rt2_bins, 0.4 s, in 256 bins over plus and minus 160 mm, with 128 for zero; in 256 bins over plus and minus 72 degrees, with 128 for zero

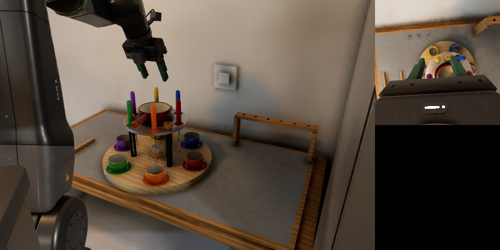R 538 -254 270, 34 -29 -89, -65 -76 0, 60. Base. Camera -337 -146 511, 88 -21 -42, -23 -97 -1

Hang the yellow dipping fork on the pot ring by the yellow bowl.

0 107 130 152 156 159 132 115 128 128 128
